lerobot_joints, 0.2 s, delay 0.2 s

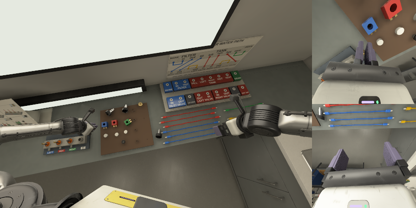R joints -46 138 18 135 84 -38 46, 370 -269 331, 7 5 -100, 52 -85 -1, 94. L joints 45 83 -103 119 37 -36 38, 264 422 102, 19 -9 -98, -43 -90 0, 8. Torso joints 614. Base. Head 12 69. Camera 215 12 837, 36 8 -93, 21 -98 0
{"right_j1.pos": -46.4, "right_j2.pos": 138.4, "right_j3.pos": 18.4, "right_j4.pos": 135.0, "right_j5.pos": 83.8, "right_j6.pos": -37.5, "right_j7.pos": 45.6, "right_grip.pos": 100, "left_j1.pos": 44.8, "left_j2.pos": 83.1, "left_j3.pos": -103.5, "left_j4.pos": 119.2, "left_j5.pos": 36.6, "left_j6.pos": -35.6, "left_j7.pos": 37.7, "left_grip.pos": 9, "t1.pos": 614.2, "forward.pos": 0.0, "left.pos": 0.0, "turn_left.pos": 0.0, "pan.pos": 12.1, "tilt.pos": 68.7}

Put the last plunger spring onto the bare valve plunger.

{"right_j1.pos": -46.4, "right_j2.pos": 138.4, "right_j3.pos": 18.4, "right_j4.pos": 135.0, "right_j5.pos": 83.8, "right_j6.pos": -37.6, "right_j7.pos": 45.7, "right_grip.pos": 100, "left_j1.pos": 38.8, "left_j2.pos": 94.4, "left_j3.pos": -104.6, "left_j4.pos": 117.4, "left_j5.pos": 27.3, "left_j6.pos": -27.3, "left_j7.pos": 70.0, "left_grip.pos": 6, "t1.pos": 614.2, "forward.pos": 0.0, "left.pos": 0.0, "turn_left.pos": 0.0, "pan.pos": 12.1, "tilt.pos": 68.7}
